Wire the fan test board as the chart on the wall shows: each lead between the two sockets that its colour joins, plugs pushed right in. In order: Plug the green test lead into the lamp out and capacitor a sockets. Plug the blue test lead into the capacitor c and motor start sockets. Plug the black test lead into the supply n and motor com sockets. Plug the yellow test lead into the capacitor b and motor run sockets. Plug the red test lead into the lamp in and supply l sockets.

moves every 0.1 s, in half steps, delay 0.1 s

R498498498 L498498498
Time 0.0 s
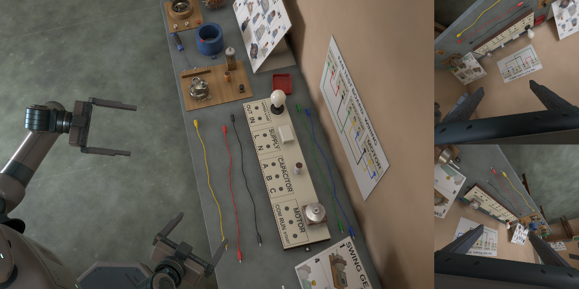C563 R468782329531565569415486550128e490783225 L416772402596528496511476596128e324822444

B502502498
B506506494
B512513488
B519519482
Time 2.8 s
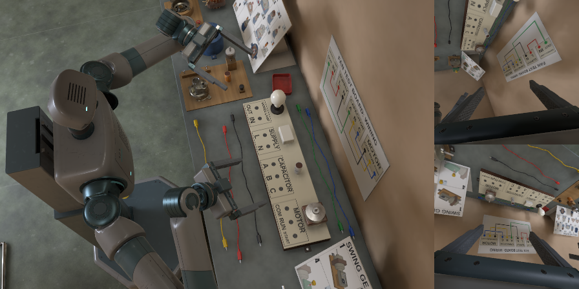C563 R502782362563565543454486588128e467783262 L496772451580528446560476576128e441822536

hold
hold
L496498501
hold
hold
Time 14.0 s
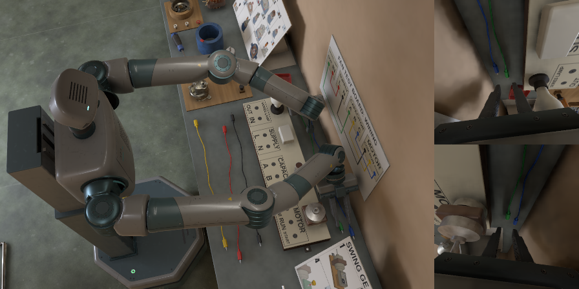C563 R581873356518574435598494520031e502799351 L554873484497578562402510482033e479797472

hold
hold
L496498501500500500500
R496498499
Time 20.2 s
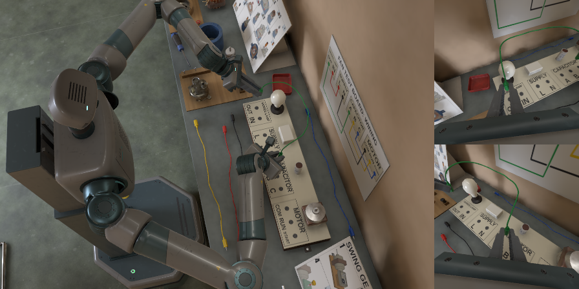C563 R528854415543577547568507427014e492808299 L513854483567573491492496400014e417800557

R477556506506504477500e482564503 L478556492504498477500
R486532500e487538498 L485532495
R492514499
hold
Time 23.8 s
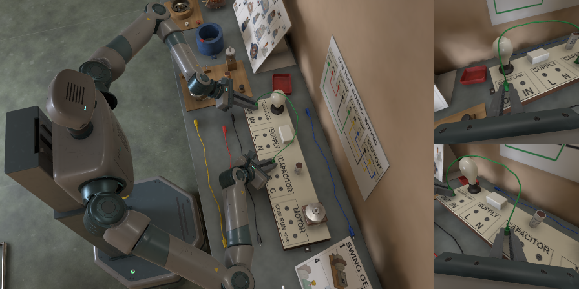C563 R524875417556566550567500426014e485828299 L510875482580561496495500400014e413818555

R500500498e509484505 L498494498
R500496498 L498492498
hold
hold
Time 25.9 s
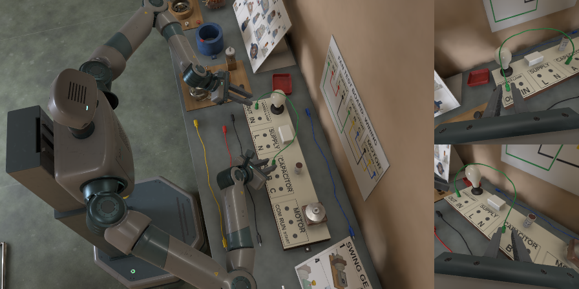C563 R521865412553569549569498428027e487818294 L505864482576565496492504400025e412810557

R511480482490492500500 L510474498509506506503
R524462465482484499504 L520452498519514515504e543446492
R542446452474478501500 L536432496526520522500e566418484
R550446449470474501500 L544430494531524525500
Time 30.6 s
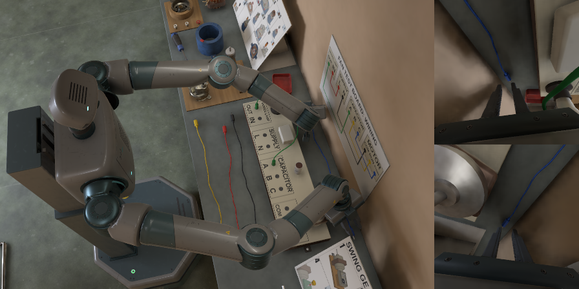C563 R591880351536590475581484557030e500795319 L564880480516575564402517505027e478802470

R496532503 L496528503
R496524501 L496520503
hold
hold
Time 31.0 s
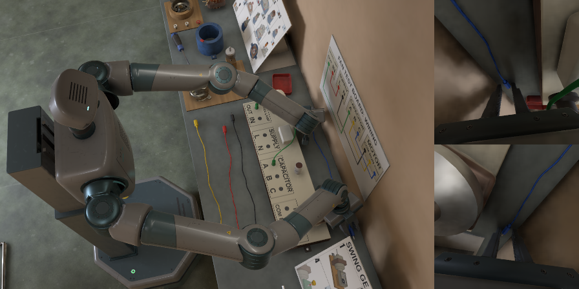C563 R591886351536590475581483556030e500798320 L564885480516575564402517505027e478805469

hold
R498500502500500500471 L496500501500500500474
hold
hold
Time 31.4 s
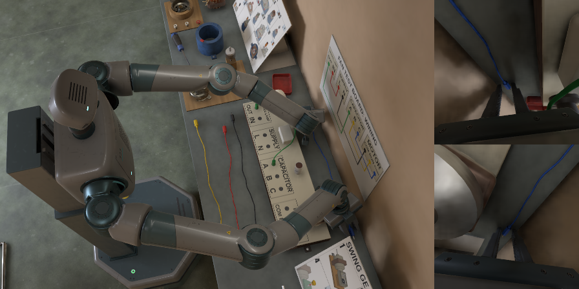C563 R591886352536590475581483556015e500798320 L564885480516575564402517505013e478806468

hold
hold
hold
R496472501500500502500 L496474501498500500500e502482502
R496442501502500502500 L496444501e502458514
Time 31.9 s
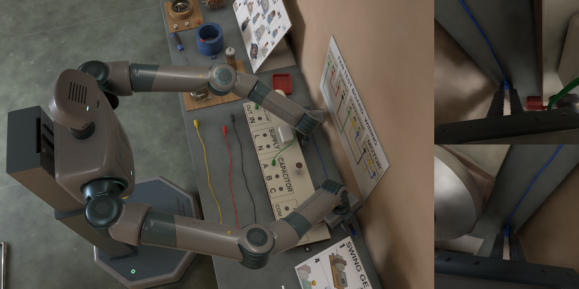C563 R591885352536590475581483556012e500798320 L564885480516575564402517505013e478805469

R498406500505500503500 L496406503496500501500
R496384501505500503500 L494386501494500501500
R494372503505500503500 L494374501492500499500
R494366503505500503500e499434496 L494368501492498499500
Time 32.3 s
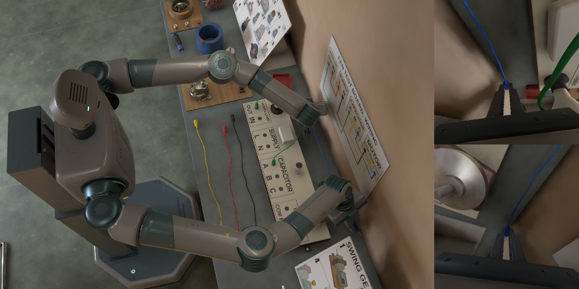C563 R591868352535591478581483556012e500789316 L564867480517577562402518505013e479792476

R492370501507502505500e498432498 L492370499490498502500
R486376500509502506500 L485378495488498502500e492426522
R471394497516502509500 L472394491482498499500e489426539
R456412494522504512500 L457414485475496498500
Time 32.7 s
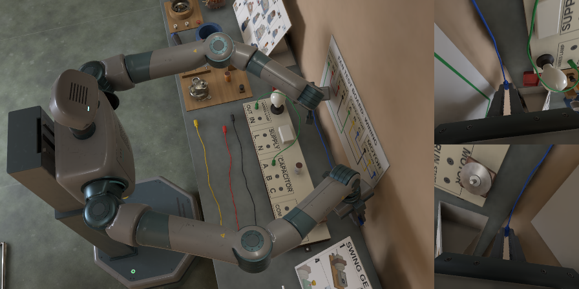C563 R589847352532593483582482554012e498777313 L562846479516581556402518503013e477777483

R437434489529506517500 L439436478467494498500
R425452487536506520500 L426454470461492499500
R416464482540508521500 L417466468457492499500
R412468483542508521500 L415468466455492500500
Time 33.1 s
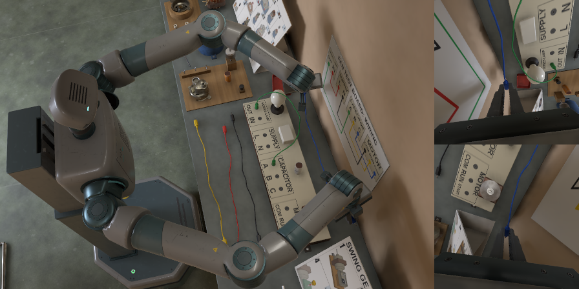C563 R578837349522598501586480547012e493774299 L551837475516591539402519495013e471769499

R412468483540510521500 L414470464453492500500
R416470486540510521500 L418472464455490498500e455500587
R425472489540514521500 L429476466457486497500e458504574
R436478493540518517500 L439480466459482497500
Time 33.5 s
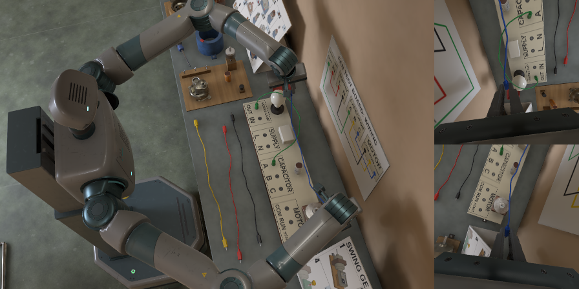C563 R564832347511597523591480537012e485777284 L537832468516597515403519485013e463768515

R448482495537524516500 L453484466461478497500
R457486499535528512500 L463488466462474494500
R464488502533532512500 L470490469464472494500
R466488504532532511500e461518452 L474492470466470492500
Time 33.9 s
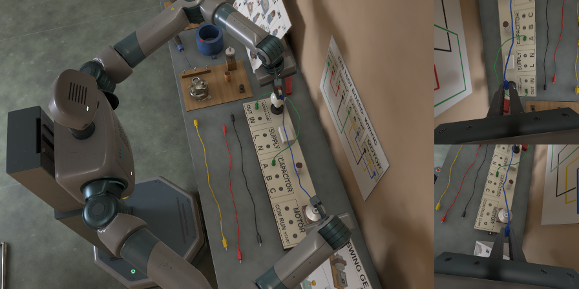C563 R556830346509590541597482518012e477781273 L531830463518598496407516468013e457771524

R468488502532532511500 L476490470466470492500
R470488501532532511500 L476490468466470492500
R470488501532534511500 L476490470466470494500
R470488501532534511500 L476488470466472494500
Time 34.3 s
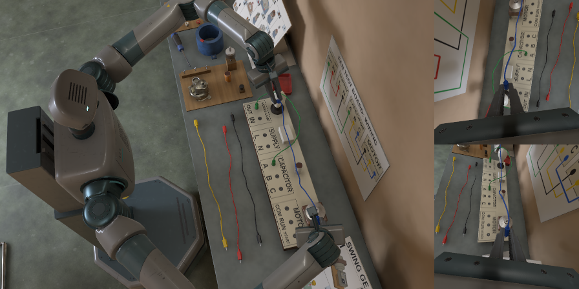C563 R551828346514582556599486495012e469784264 L527828457525595481415512448013e452775531

R470488501532532511500 L476490470468472493500
R471486499532532511500 L477488472468472491500e471520532
R472486501532532511500 L478488469468470491500
R473488499532532509500 L480490465468470493500
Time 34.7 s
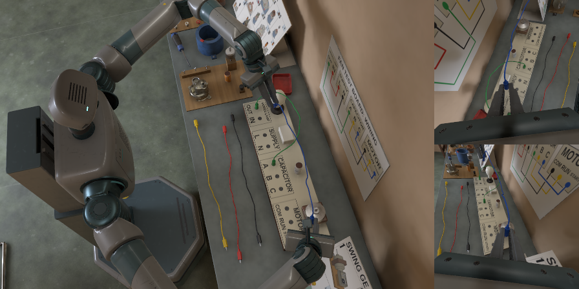C563 R547826346522571567596495474012e460787256 L524826452534589469426505433013e446778537

R474496501528532507500 L485498452471472495500
R478506500524532508500 L491508437475472494500
R482518501517530507500 L501518416481472495500
R486528502514530508500 L507530399484474499500
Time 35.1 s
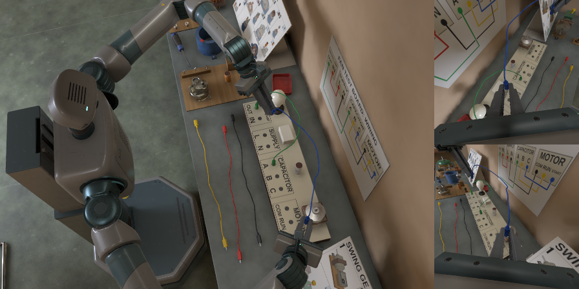C563 R543827346532562572590505456012e450789250 L522828442542583463439495421013e447782537

R488536502509530506500 L512536384488474500500e570520427
R488540502507528507500 L515540378490474500500e576520413
R488542502505528507500 L515540376490474500500
R488544502505528505500 L515544378490474500500
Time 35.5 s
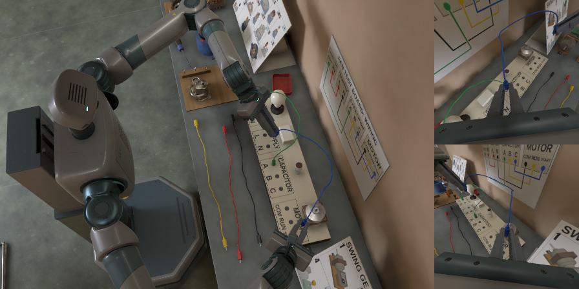C563 R541834346542560568580511441012e446790248 L525835421547581464452490413013e459786523

R489550504506528499500 L514550386493476495500
R491558504507524493500 L514560396496478491500
R491564506506520489500 L511564415499482484500
R493564505505514485500 L507566434501486482500
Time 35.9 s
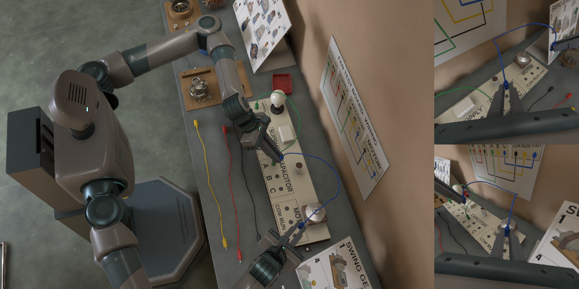C563 R540844346553557563571512430012e443793246 L527845402555578469464489407013e469794506

R493562507505512481500 L505564450502490479500e520558442
R493556505503508481500 L502560465503494481500e512550455
R491552506503506481500 L501554473503496481500
R493548505503504483500 L498552480505496483500
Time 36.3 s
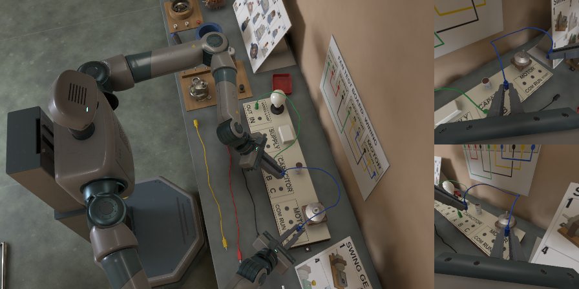C563 R540855347562549561568506426012e442798246 L528856395565571473467494406013e472803497

R492548503503502481500 L498550486505496483500
R494548501503502481500 L494550489505498483500
R494538501503502485500e489552504 L495538495501498486500
R494522501e494530503 L496522499500500490500
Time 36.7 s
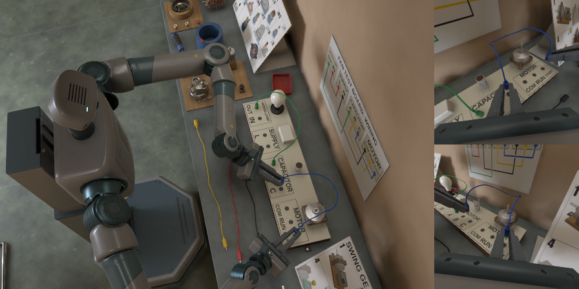C563 R539864347567542561567501426012e439807246 L528864392572565476469499405013e472812493

L496506501
R498498502500500498500
R498498500
hold
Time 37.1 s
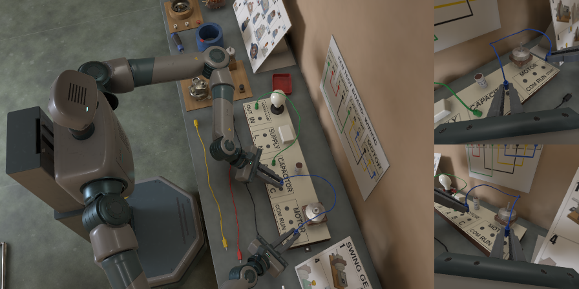C563 R539865347568541561567500426012e439808246 L528865392573564476468500405013e471814493

R498498500
hold
hold
L498498502
L500498502
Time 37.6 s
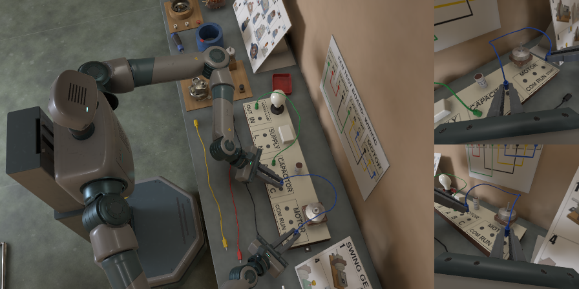C563 R539865347568541561567500426012e439808246 L528865392573564476468500405013e471814493

hold
hold
hold
R496512503 L498512502
R496526503 L498528500
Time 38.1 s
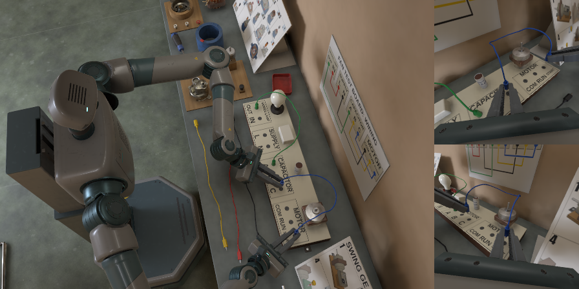C563 R539865347568541561567500426012e439808246 L528865392573564476468500405013e471814493

R496532503 L496534501500498500500e497518494
R498526500 L496528501e499512492
R498518500 L498516502e499508494
R498514500 L498514502
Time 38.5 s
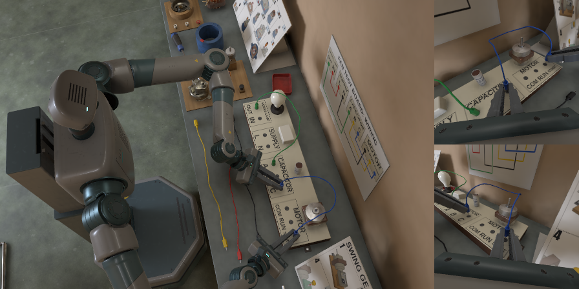C563 R539870347568540561567500426012e439812247 L528871392573564476469500405013e471817492

R498512502 L498512502
R498512502 L498512502
R496510501 L498512502
L498510502502500502500
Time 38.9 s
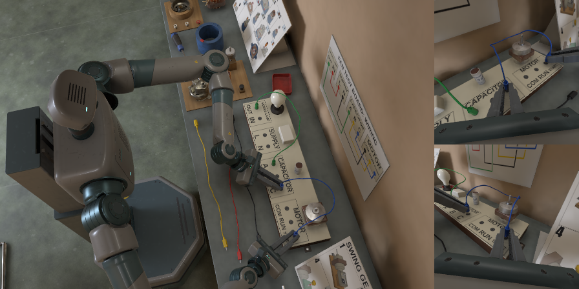C563 R539872347568540561567500426012e439814248 L528872392573563476469500405013e470819492

hold
hold
hold
hold
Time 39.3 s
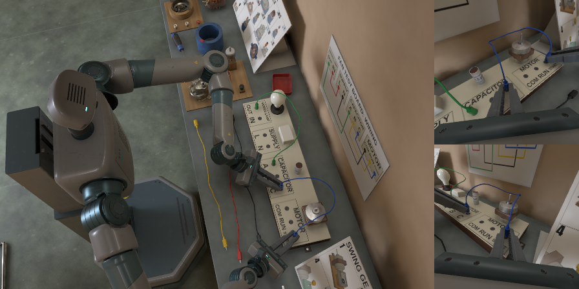C563 R539873347568540561567500426012e439815248 L528873392573564476469500405013e470819492

R496506501 L499512504
R496514501 L499520504
R496522501 L499526504
R498528500 L499528504
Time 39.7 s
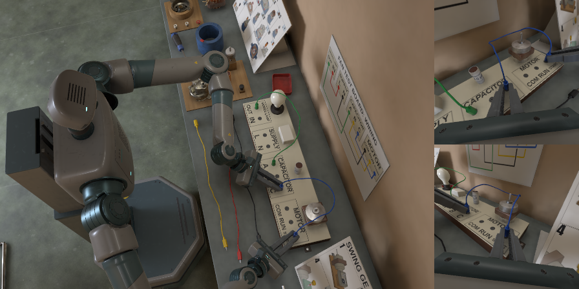C563 R539873347568539561567500426012e438816248 L528874392574563476469500405013e470820492

R498528502 L499528504
R498524502 L499524504
R496506501 L498506502
R496498501 L498496502
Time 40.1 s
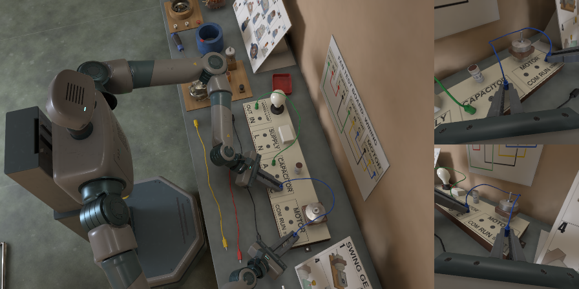C563 R539874347569539562567500426012e438818249 L528875392575562476469500405013e469821492

R496494501 L498494502
hold
hold
hold
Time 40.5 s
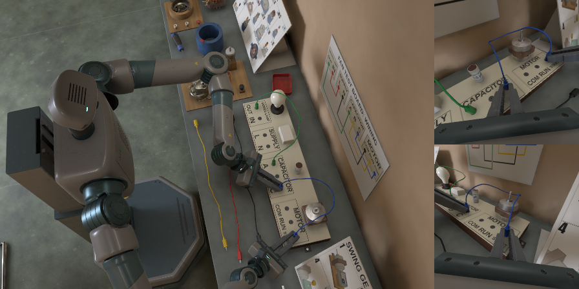C563 R539874347568541561567500426012e439815248 L528875392573564476469500405013e470820492

R496494501500500498512 L498494502500500500512
hold
hold
hold
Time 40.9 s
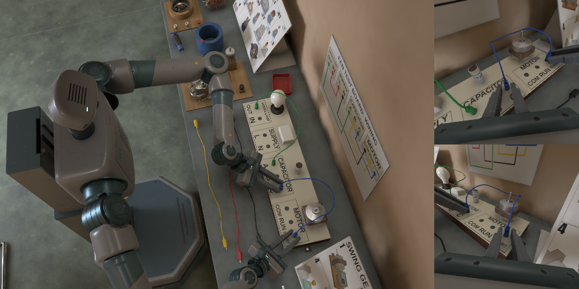C563 R538874347568540561567500426024e438815248 L528875393573565476469500405025e470820492

R498498500 L496496503
R488488492 L487484504e503488504
R475474482 L473466509e504478509
R460456469 L458444514e505468515
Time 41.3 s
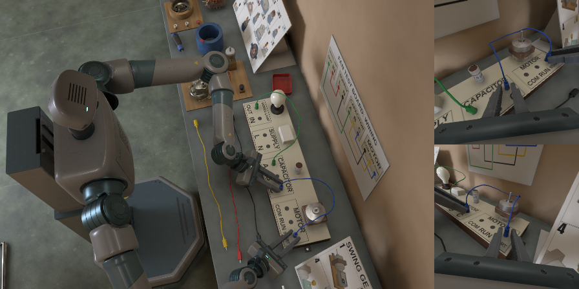C563 R538873346568540561567500425024e437814247 L527873393573565476469500405025e470818493

R450444458 L444428518e503462520
R442434449 L437416521e504454522
R440430448500500500500 L435408522e505448519
R443432451 L439414521e505452515
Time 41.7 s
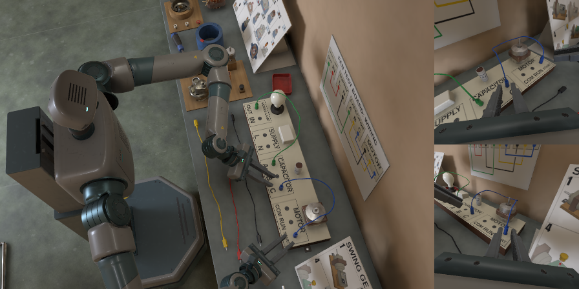C563 R529864339568540561566500425024e427801241 L518861396573564476469500405025e471811497

R448438458 L445420520e504454513
R455444465 L452430517e505456505
R462450470 L460438513
R471462477 L469452510
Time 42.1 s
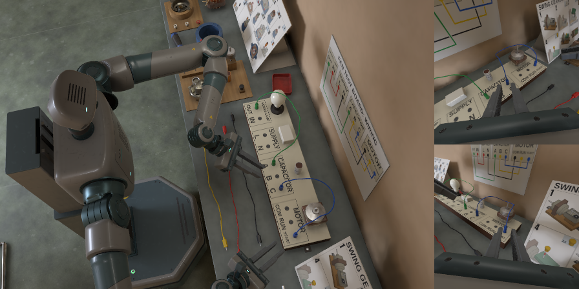C563 R521854331568541561566500425024e420784238 L509848399573564476469500405025e471803499

R481476487 L481472507
hold
hold
hold
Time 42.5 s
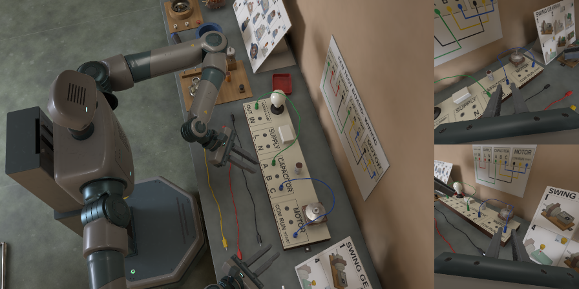C563 R518850329568541561566500425024e417781238 L506843400573564476469500405025e472801499

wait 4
L496498501
hold
hold
L498498500
hold
hold
B497499500
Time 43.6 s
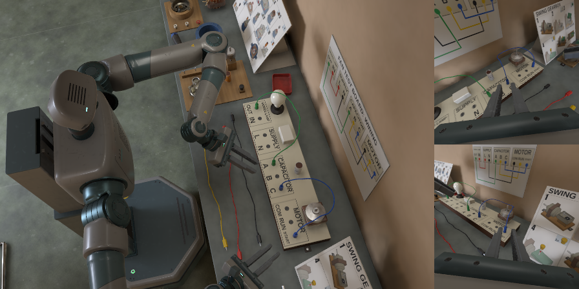C563 R518850329568541561567500425024e417781238 L506843400573565476469500405025e472801499

B485497501
B470493502
B459490503
B457490503
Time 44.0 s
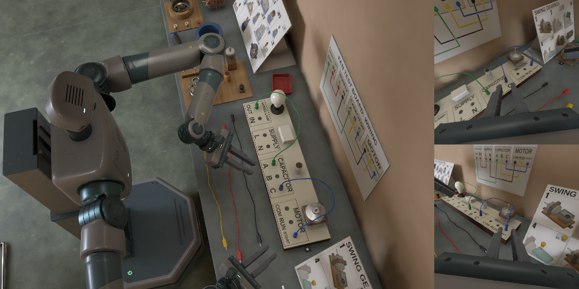C563 R511850327568541561567500426024e407780233 L499844397572565476469500405025e461801494

B464492502
R505502503500500502500 B479495501
hold
hold
